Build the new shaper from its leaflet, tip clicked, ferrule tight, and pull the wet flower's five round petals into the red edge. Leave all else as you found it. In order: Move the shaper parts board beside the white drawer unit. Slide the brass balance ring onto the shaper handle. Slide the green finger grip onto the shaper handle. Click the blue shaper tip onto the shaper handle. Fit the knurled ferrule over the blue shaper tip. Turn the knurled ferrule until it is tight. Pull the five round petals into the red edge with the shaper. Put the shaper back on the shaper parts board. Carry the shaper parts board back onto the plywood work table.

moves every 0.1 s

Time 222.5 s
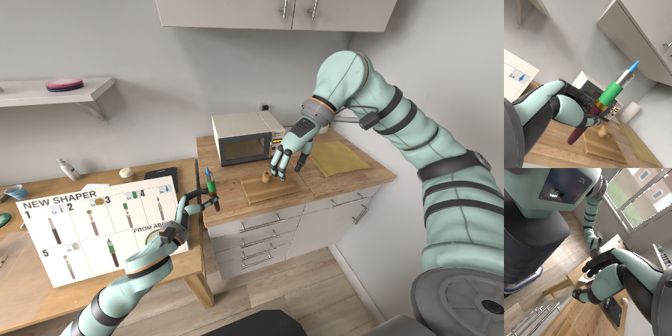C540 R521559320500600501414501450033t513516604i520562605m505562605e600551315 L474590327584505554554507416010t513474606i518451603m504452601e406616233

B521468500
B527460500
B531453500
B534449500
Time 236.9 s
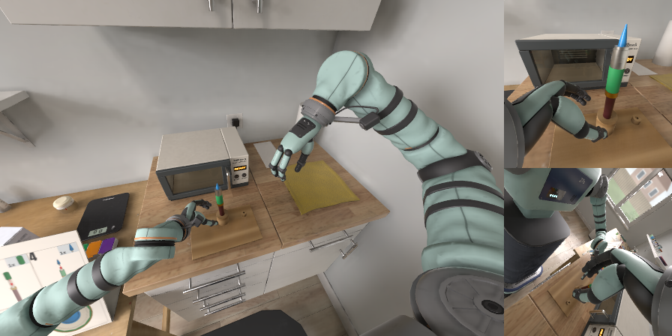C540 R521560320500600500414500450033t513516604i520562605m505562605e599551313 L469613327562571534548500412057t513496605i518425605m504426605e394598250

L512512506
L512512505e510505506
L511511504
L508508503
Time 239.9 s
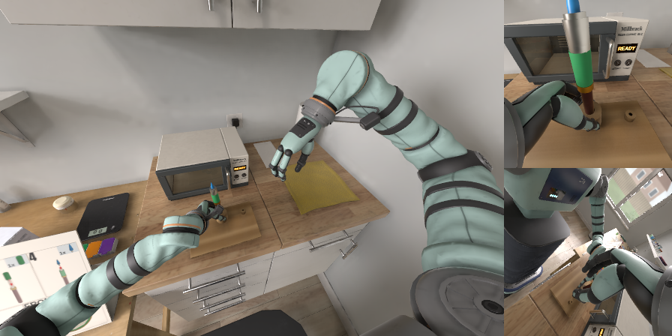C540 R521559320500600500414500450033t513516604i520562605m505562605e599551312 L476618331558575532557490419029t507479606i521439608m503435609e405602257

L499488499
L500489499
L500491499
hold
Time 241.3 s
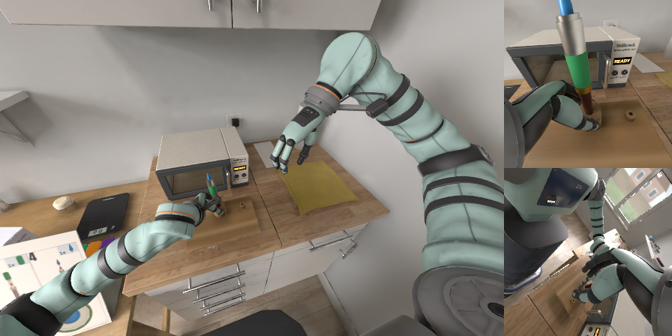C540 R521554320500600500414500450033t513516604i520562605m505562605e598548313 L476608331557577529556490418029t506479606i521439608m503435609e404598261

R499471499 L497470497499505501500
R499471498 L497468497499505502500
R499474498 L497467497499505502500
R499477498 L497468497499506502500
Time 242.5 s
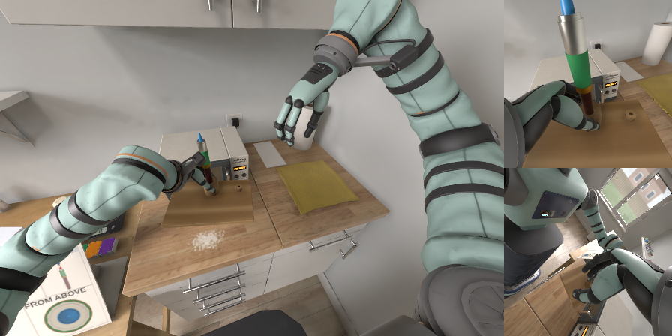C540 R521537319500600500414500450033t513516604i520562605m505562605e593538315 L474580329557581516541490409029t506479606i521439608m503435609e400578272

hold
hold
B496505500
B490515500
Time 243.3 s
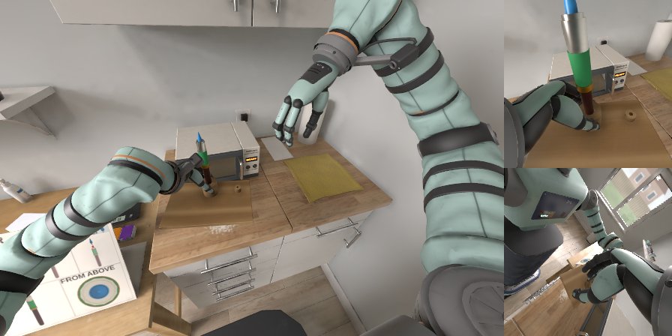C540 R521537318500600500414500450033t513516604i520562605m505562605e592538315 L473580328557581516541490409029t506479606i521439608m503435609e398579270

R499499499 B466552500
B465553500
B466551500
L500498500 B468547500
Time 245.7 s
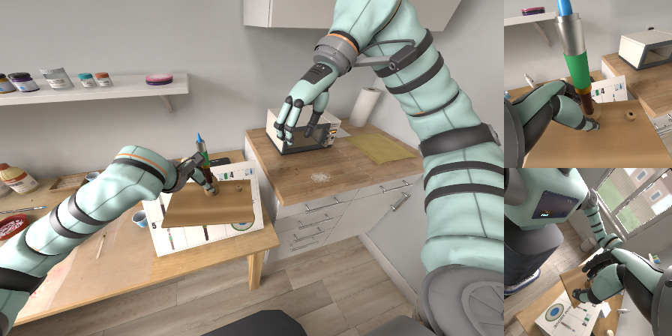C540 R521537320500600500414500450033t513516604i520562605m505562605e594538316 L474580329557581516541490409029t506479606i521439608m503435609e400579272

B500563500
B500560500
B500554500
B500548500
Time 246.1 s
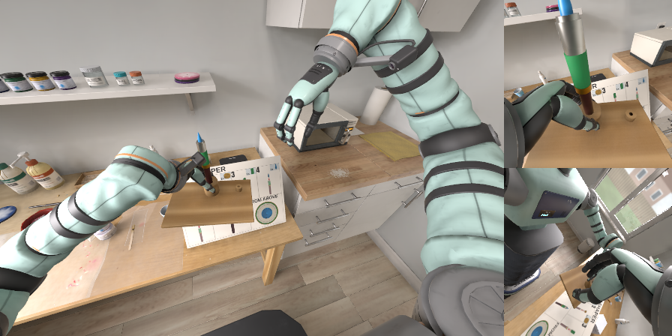C540 R521537320500600500414500450033t513516604i520562605m505562605e594538316 L474580329557581516541489409029t506479606i521439608m503435609e401579272

B500542501
B500534500
B500526500
B500517500
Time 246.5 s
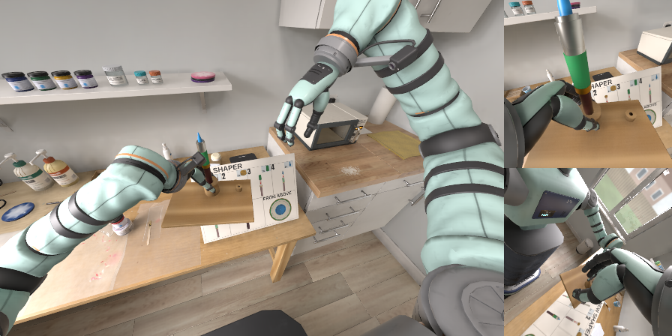C540 R522537320500600500414500450033t513516604i520562605m505562605e596538316 L474580329557580516541489409029t506479606i521439608m503435609e402579273

B500509500
B502505500
B508508500
B516516500
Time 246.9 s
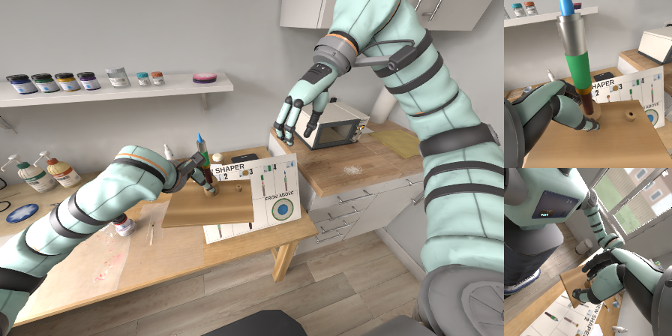C540 R521537320499600500414500450033t513516604i520562605m505562605e592538316 L473579329556581516541490409029t506479606i521439608m503435609e398579272

B524525499
B530533499
B536538500
B540543500
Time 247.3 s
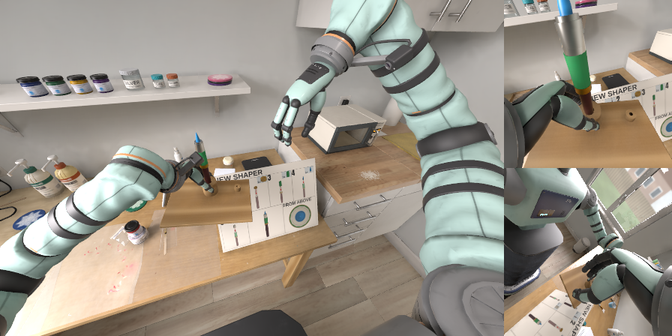C540 R520537320500600500414500450033t513516604i520562605m505562605e595538315 L473580329557581516541489409029t506479606i521439608m503435609e402579270

B543546499
B544547499
B543546499
B542545499
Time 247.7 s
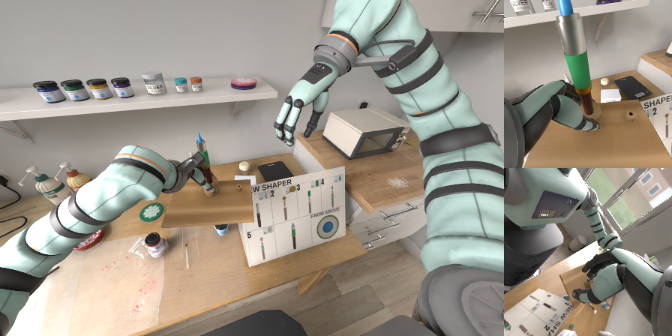C540 R521537320500600500414500450033t513516604i520562605m505562605e596538314 L474580329557581516541489409029t506479606i521439608m503435609e403579270

B538541500
B533536500
B527529500
B521522499
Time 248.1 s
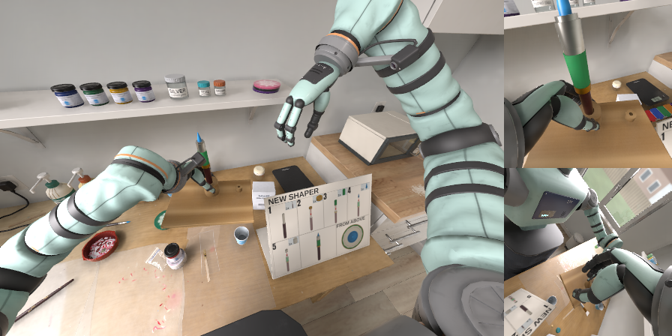C540 R522537319500600500414500450033t513516604i520562605m505562605e597538314 L474580328557580516541489409029t506479606i521439608m503435609e403578270

B513513499
B505505500
hold
hold
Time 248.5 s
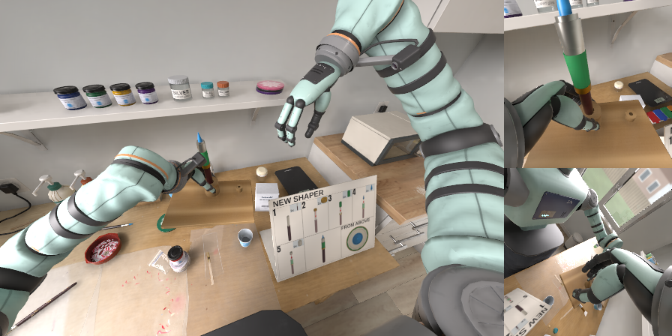C540 R522537319500600500414500450033t513516604i520562605m505562605e594538315 L474580328557581516541490409029t506479606i521439608m503435609e400578272

hold
hold
hold
hold
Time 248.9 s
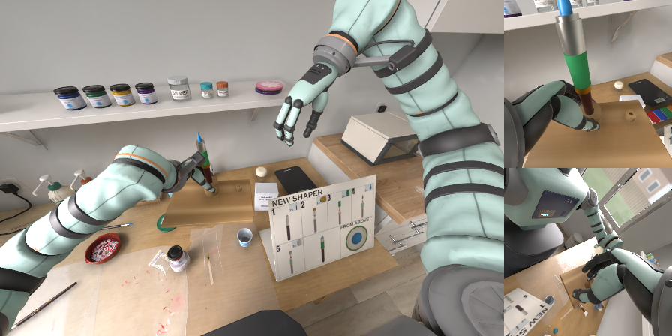C540 R521537320500600500414500450033t513516604i520562605m505562605e594538315 L474580329557581516541489409029t506479606i521439608m503435609e400579272

hold
hold
R501499498 L500498498
R499503499e500502500 L499503499e496498501
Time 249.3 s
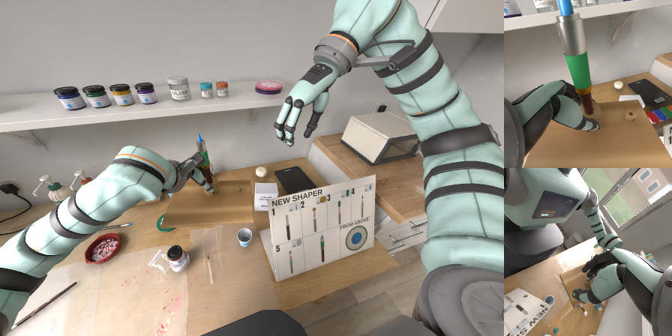C540 R521537320500600500414500450033t513516604i520562605m505562605e593538315 L474580329557581516541490409029t506479606i521439608m503435609e399579272

R498510500e502507500 L499510499e491498503
R498517500e502514501 L499516499e490504505
R499522500499500500500e503518502 L499521500e491509506
R500526500e504521502 L499525500499500500500e491512505
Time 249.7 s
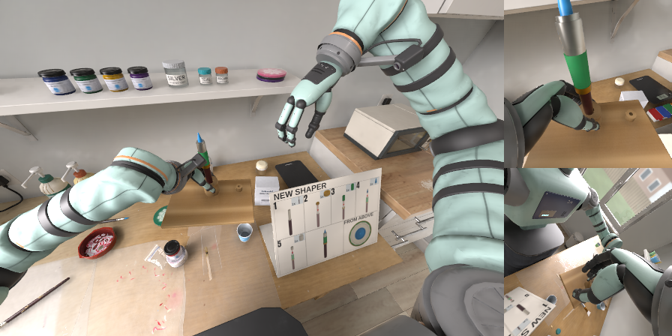C542 R522538317500600499414500450033t513516604i520562605m505562605e596535312 L475581326557581516541489409029t506479606i521439608m503435609e397572270

R500522499e502521503 L499522499e492512505
R500517498e500518504 L499516498e494511506
R499516497e500518504 L500515498e495512507
R499516497e500518505 L500515498e495512508
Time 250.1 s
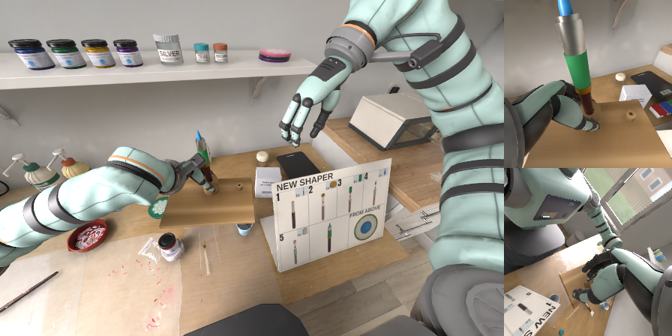C543 R523538313500600499413500450033t513516604i520562605m505562605e598535309 L476581322557581516541489409029t506479606i521439608m503435609e395569269

R500518499e500520505 L499518499e494513508
R500519499e500521506 L499518499e494514508
R499519498e500521505 L500517499e494513508
R499517498e500519505 L500516498e495511508
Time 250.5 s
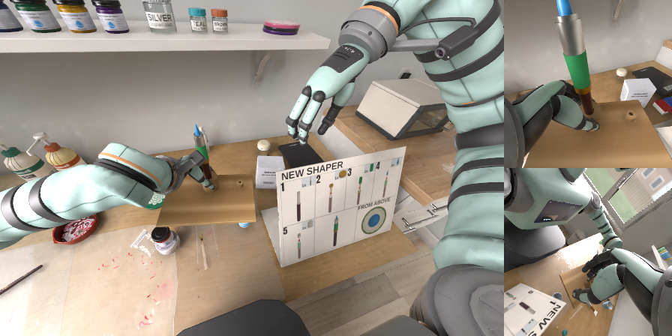C546 R525536307500600499413500450033t513516604i520562605m505562605e601532305 L478579316557581515541489409029t506479606i521439608m503435609e395563266

R500515497e499518505 L500514497e495510508
R500515497e500518505 L499514498e494509508
R500514497e499518505 L500513498e494506509
R500509497e498516506 L500508498e495501510
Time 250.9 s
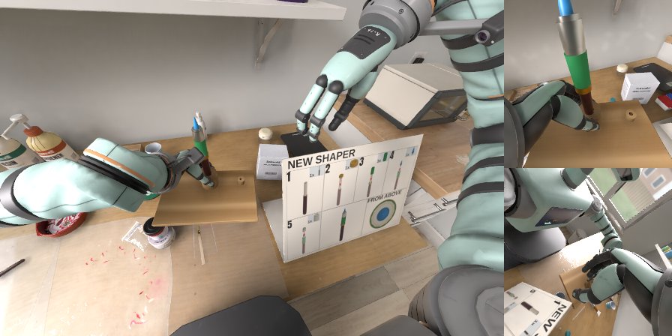C548 R527533302500600499413500450033t513516604i520562605m505562605e603530302 L480576311557581516541489409029t506479606i521439608m503435609e394557266

R501503497501500500500e498508504 L500501497e496495507
R501499496 L500497497e497494502
R500497496 L500496498501500500500e499498499
Le499502498
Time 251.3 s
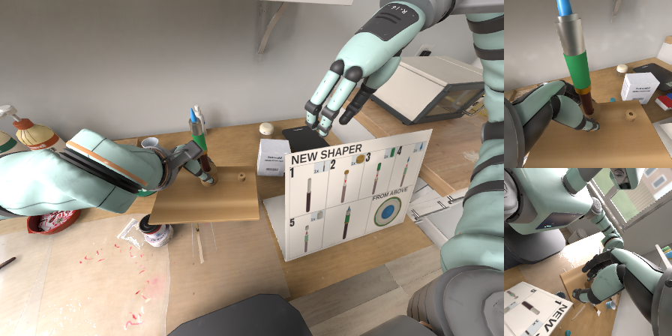C549 R528529299500600501413500450033t513516604i520562605m505562605e604528300 L481572308557581516540490409029t506479606i521439608m503435609e394551266

hold
hold
L499499505
L499498511
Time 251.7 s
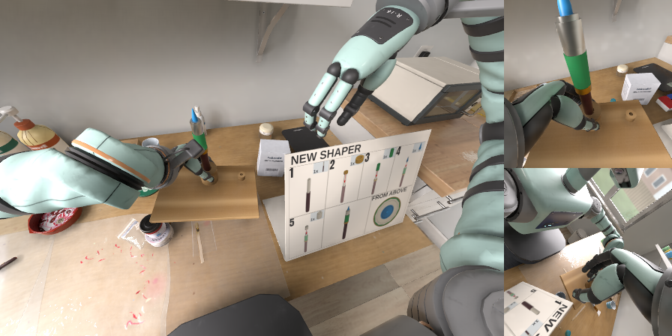C549 R528530299500600500413500450033t513516604i520562605m505562605e604528300 L480572311557581516540490409029t506479606i521439608m503435609e394551266

L500499517500499500500
L500499522500498500500
L499498528500497500500
L499498533500497500500
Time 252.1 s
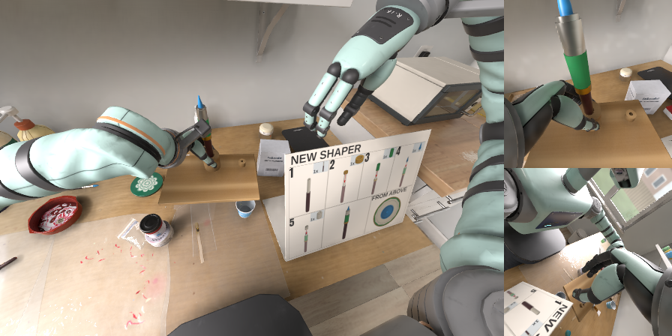C549 R528530299500600500413500450033t513516604i520562605m505562605e604528300 L480573322556581517543489410029t506479606i521439608m503435609e397553268

L499499538500497500500
L499499541501497500500
L499498544501497500500
L499498545501497500500
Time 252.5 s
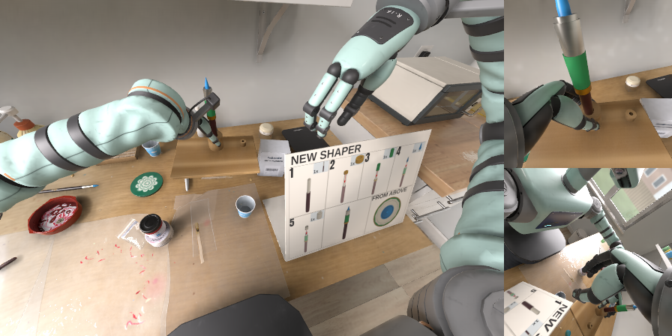C549 R528530299500600500413500450033t513516604i520562605m505562605e604528300 L480573341555581519547489412029t506479606i521440608m503434609e404554273

L498498545501496501500
L498498545501496501500
L499498546501496500500
L499498546501496500500
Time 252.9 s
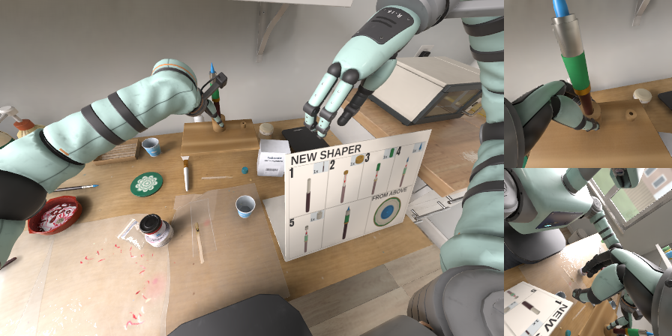C549 R528530299500600500413500450033t513516604i520562605m505562605e604528300 L480573362554582521551489415029t506479606i521440608m503434609e416553279

L498498545501496500500
L499499544501496500500
R499499498 L499505536
L499512526502498500500
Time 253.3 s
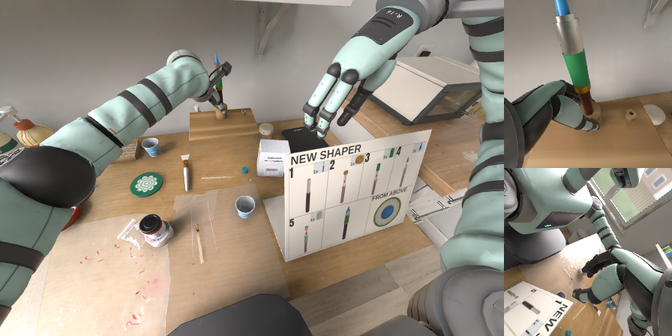C549 R528530299500600500413500450033t513516604i520562605m505562605e603528300 L480576380553582523554489417029t506479606i521440608m503434609e433549283

L499519514502498500500
L498525504
L498528499
L499529498
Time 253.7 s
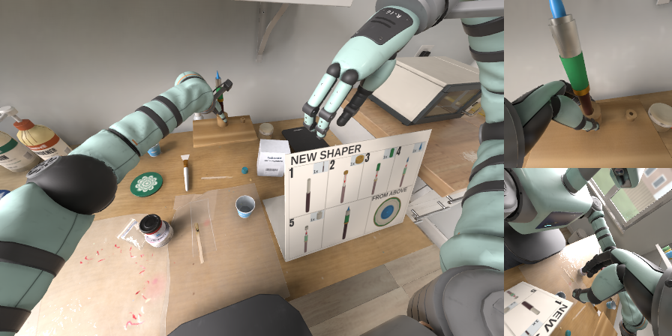C549 R528530299500600500413500450033t513516604i520562605m505562605e604528300 L479588383552582525555490417029t506479606i521440608m503434609e439553284

L500529497
L499528497
L499527497
L499525497
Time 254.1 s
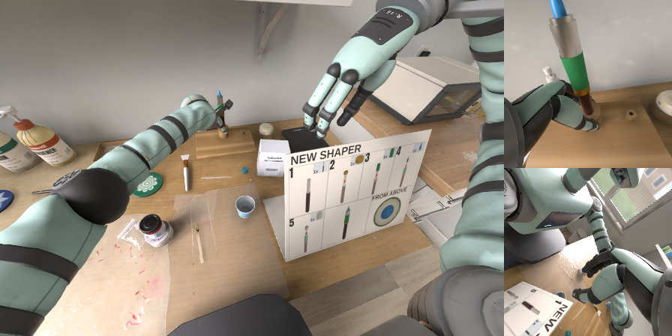C549 R528530299500600500413500450033t513516604i520562605m505562605e604528300 L479602383552582525555490417029t506479606i521440608m503434609e441560283

L499521497
L499516497
L499511496
L499506496
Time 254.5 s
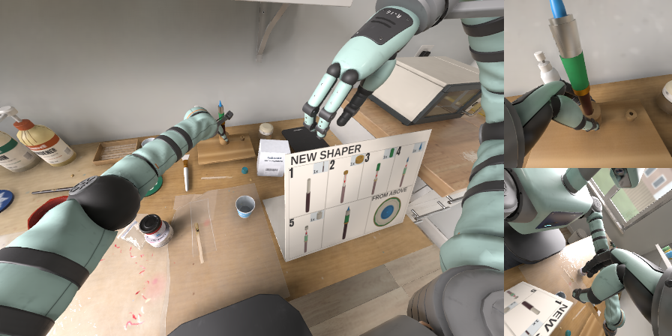C549 R528530299500600500413500450033t513516604i520562605m505562605e603528300 L480609383552582525555490417029t506479606i521440608m503434609e445563282

L499503497
L499503497
L499503496
L499502496
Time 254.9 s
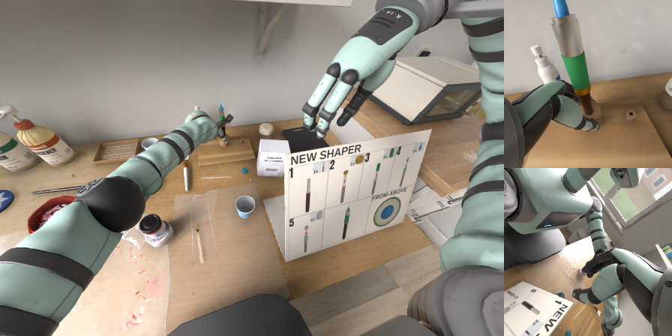C549 R528530299500600500413500450033t513516604i520562605m505562605e603528300 L479612383552582525555490417029t506479606i521440608m503434609e447564282

L499502496
L499502496
hold
hold
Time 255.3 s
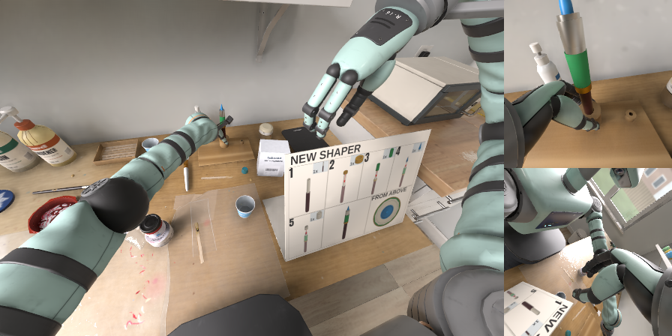C549 R528530299500600500413500450033t513516604i520562605m505562605e603528300 L479613384552582525555490417029t506479606i521440608m503434609e448564282

hold
L500500496t503483497i499507499m500510498
L499499496t500497500i500501500m500502500
L496494495t500501500i500499500m500499500
L492488493t500501500i500499500m500499500
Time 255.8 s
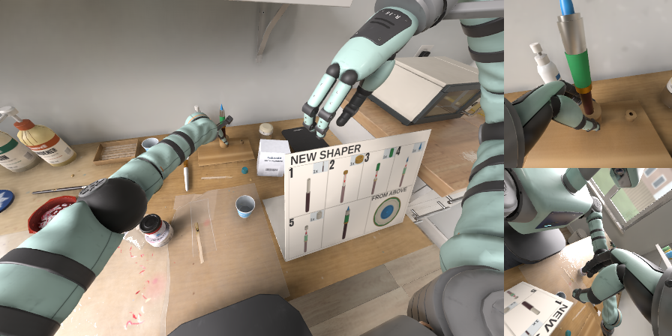C549 R528530299500600500413500450033t513516604i520562605m505562605e603528300 L479613383552582525555490417032t506481607i522439608m503433610e446564282

L487480491t500501499i500498499m500498499e468499500
L484475489t500502499i499498499m500497499e467495500
L482471488t502506498i498497498m500496498
L481469488t504507499i498496499m501495498
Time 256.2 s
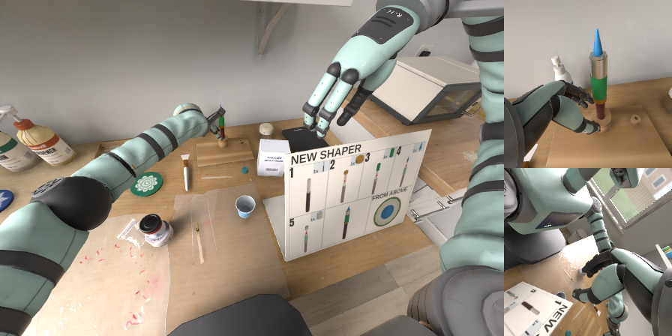C549 R528530299500600500413500450033t513516604i520562605m505562605e604528300 L473603380552582525556490417037t506483606i521436607m503430608e431563281

L480470486t505509499i498493499m501493498
L479471482t504511499i498490499m501490498
L476472475m500493498
L474472469t502505500m500498499
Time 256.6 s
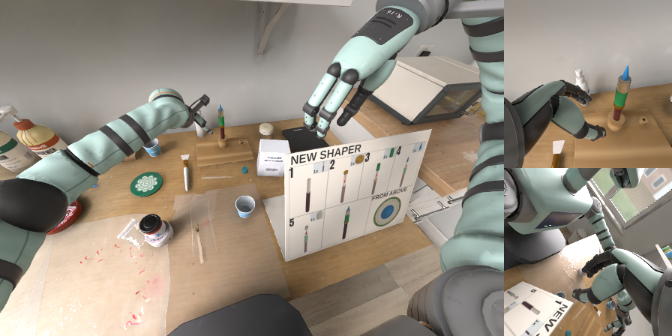C549 R528530299500600500413500450033t513516604i520562605m505562605e604528300 L464591372552582526556491417058t512494604i518427605m504421606e415561277

L472471465m500502500e458490482
L471471462m500504500
L472472464m500504500
L475475467
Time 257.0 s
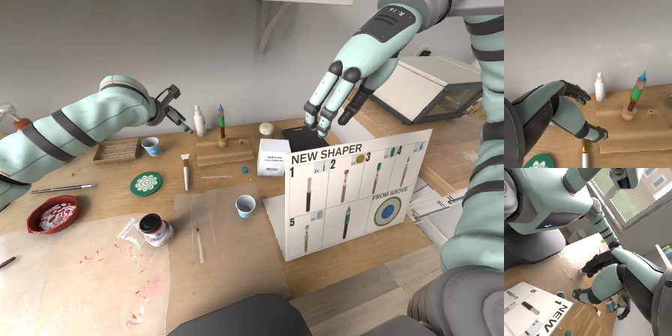C549 R528529299500600500413500450033t513516604i520562605m505562605e604528300 L452579357552581526556491417059t513496605i518425605m504424605e398556267

L479478471
L482481475
L484484480
L487487484
